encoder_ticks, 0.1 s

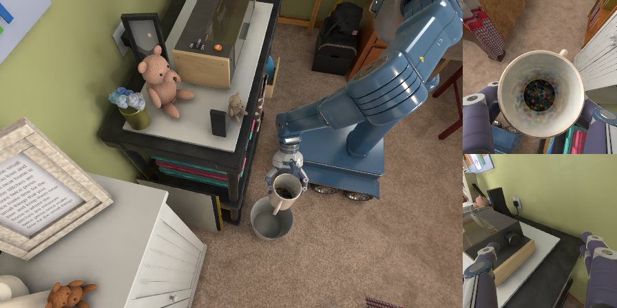R joints 145 36 104 82 -38 -50, 665 -237 1119, 69 65 -33, 67 -74 -7, 126, tips 0 -75 146, 12 74 147, -12 74 147. L joints 123 63 113 58 63 77, 321 559 801, -15 57 -81, 96 28 1, 82, tips 0 51 146, 12 -48 146, -12 -48 146. Torso joints 759. Camera 416 863 1628, 12 -42 -90, -97 -24 -2
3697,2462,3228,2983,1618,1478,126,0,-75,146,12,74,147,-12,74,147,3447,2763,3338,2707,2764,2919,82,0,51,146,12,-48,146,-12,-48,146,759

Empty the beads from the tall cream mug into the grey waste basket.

3691,2458,3220,2979,1610,1485,126,0,-75,146,12,74,147,-12,74,147,3367,2738,3334,2592,2703,2948,67,0,17,141,12,-21,144,-12,-20,143,760
